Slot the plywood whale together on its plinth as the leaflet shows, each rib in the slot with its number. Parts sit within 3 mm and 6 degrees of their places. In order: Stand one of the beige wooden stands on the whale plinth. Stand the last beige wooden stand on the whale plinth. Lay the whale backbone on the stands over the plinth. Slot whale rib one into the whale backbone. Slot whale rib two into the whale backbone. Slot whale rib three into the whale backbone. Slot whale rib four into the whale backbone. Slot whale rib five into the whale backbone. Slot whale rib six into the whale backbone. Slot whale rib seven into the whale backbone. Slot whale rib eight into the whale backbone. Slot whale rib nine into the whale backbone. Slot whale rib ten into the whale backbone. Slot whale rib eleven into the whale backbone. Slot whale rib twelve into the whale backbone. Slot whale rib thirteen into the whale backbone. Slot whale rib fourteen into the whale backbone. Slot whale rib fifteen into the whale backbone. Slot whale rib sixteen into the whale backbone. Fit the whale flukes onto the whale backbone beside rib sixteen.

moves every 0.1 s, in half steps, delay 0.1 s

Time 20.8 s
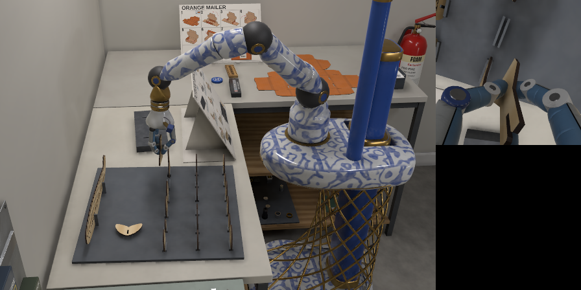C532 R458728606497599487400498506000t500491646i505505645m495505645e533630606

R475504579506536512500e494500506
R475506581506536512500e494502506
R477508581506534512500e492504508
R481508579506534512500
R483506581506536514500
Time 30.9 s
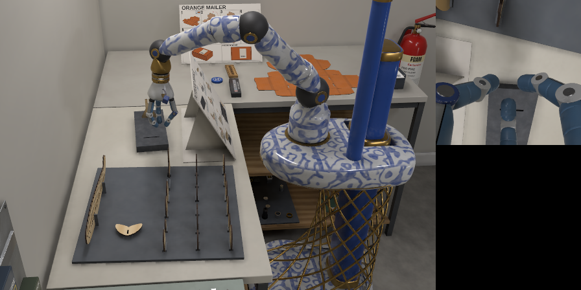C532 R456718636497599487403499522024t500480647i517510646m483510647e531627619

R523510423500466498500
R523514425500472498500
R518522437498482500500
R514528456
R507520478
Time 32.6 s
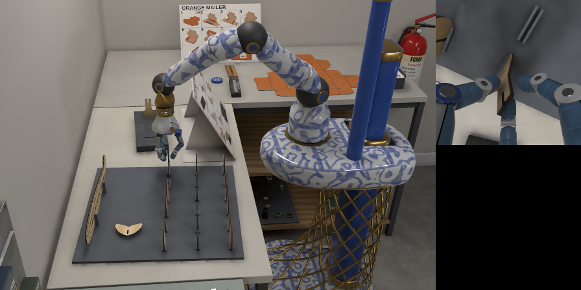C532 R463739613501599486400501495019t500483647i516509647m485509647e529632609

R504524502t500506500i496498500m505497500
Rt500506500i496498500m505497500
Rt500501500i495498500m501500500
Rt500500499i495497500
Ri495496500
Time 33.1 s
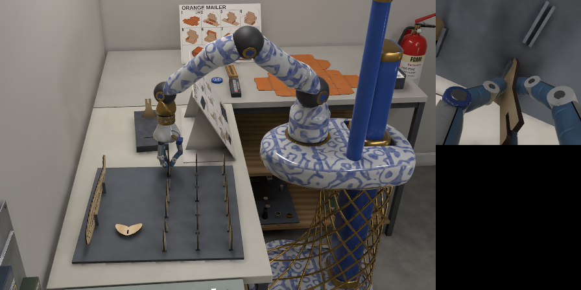C532 R463745613501599486400500495007t500489648i511507647m490506648e527635609

R500500500t500509496i493495495m509494495
Rt500522487i479487482m525485482
R500498500t500532478i469480468m534479468
R500488500t500533475i467478464m534478464
R500476500t500532476i466479464m534478464
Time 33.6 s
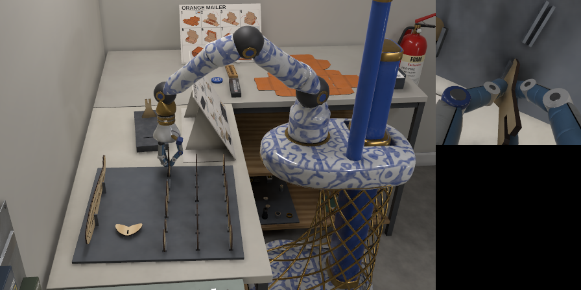C532 R463745613501599486400500495000t500491646i505505645m495505645e527635609

R500466500
R500460500
R500456500
R500458500
R500474500
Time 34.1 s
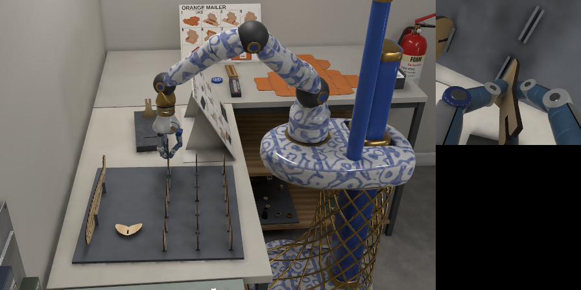C532 R463736613501599486400500495000t500492646i505505645m495505645e531630610

hold
hold
hold
R493478516500506502500
R489460530500514504500
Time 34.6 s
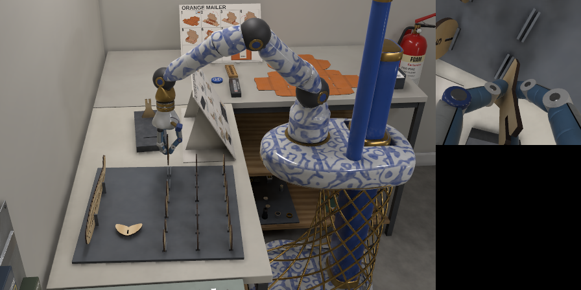C532 R463732613501599486400500495000t500492646i505505645m495505645e532629610

R487466536502524506500
R487482538506532508500
R487490538506536512500
R487494540506536512500e512494490
R487496540506534512500e506500488
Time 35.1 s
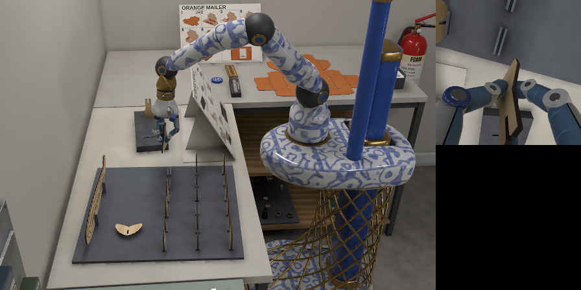C532 R460726623491599490402493519000t500492646i505505645m495505645e535625612

R487500538506536510500
R487500538506536512500
R487502538506536512500
R487502540506536512500
R485504537506534512500
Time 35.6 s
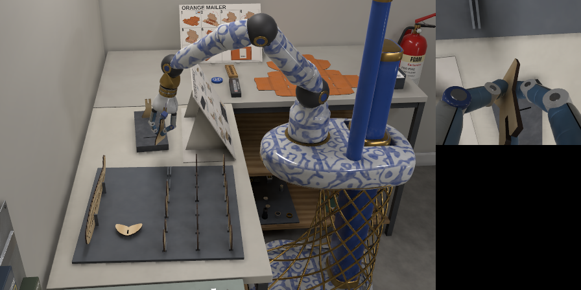C532 R456725633479598500415482549000t500492646i505505645m495505645e536626609

R485504535506534512500
R487504538506536512500
R487504538506536512500
R487506536506534510500
R485508537506536510500
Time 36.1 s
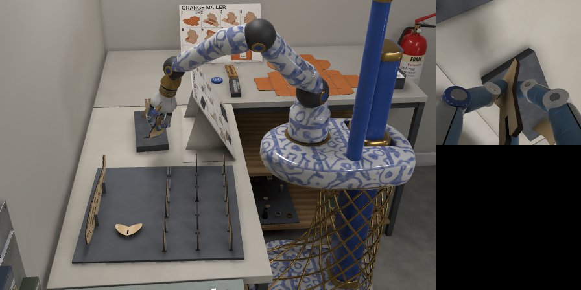C532 R451727644471595513438471573000t500492646i505505645m495505645e535629605

R485510537506536512500
R485510535506534512500
R487512536506534512500
R485518541506534512500
R482526543506530510500e471550481
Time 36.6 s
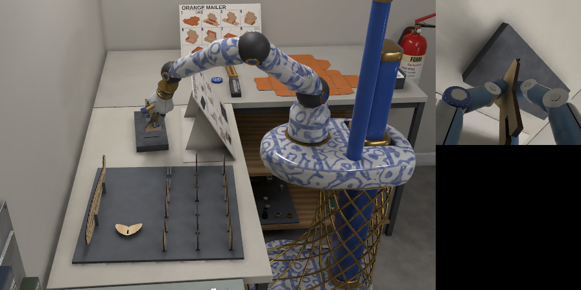C532 R447729655468591528469463587000t500492646i505505645m495505645e530637599

R485536535504518506500
R491542524
R498528514500502502500
hold
R500500500
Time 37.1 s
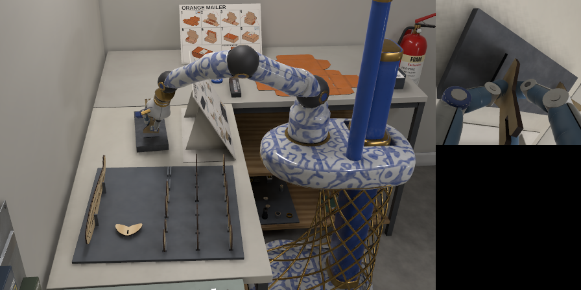C532 R444738663469589534484459590000t500492646i505505645m495505645e524646599

hold
hold
hold
R500508500
R498516500
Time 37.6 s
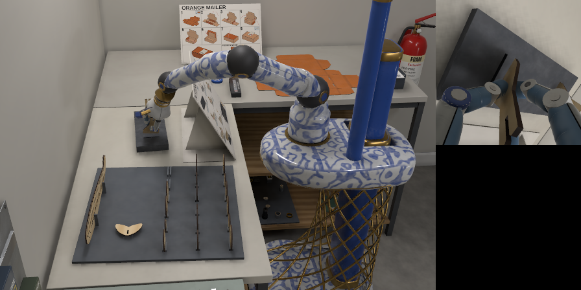C532 R444738663468588534485459590000t500492646i505505645m495505645e524646599

R498516500500502500500
R498512500
hold
Rt500531477m533478464
R502502500
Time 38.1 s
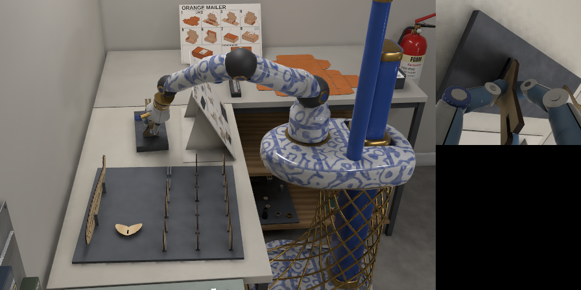C532 R444741663469588535486459590000t500492646i505505645m496505645e522648599

hold
hold
hold
R502498500
R504494498500498500500
